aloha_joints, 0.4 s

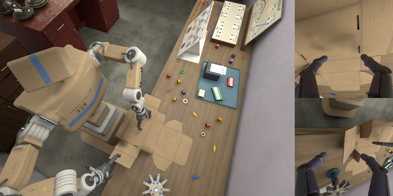R joints 130 50 -116 105 -62 30 63, 424 -256 945, 11 39 -91, 0 92 39, 89, tips 0 -53 146, 0 52 147. L joints 113 1 -111 86 -64 9 78, 456 48 843, 21 -10 -97, 16 98 -6, 88, tips 0 53 146, 0 -52 146. Torso joints 391. Base. Camera 605 -187 1785, -20 39 -90, 91 41 -3
[1.969, 0.024, -1.939, 1.506, -1.113, 0.156, 1.358, 0.70, 0.000, 0.053, 0.146, 0.000, -0.052, 0.146, 2.277, 0.871, -2.029, 1.837, -1.076, 0.528, 1.101, 0.70, 0.000, -0.053, 0.146, 0.000, 0.052, 0.147, 0.391, 0.000, 0.000, 0.000]

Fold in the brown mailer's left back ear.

[1.948, 0.402, -1.877, 1.653, -1.004, 0.195, 1.249, 0.71, 0.000, 0.053, 0.146, 0.000, -0.053, 0.146, 2.289, 0.621, -1.945, 1.936, -1.129, 0.401, 1.354, 0.70, 0.000, -0.053, 0.146, 0.000, 0.053, 0.147, 0.391, 0.000, 0.000, 0.001]
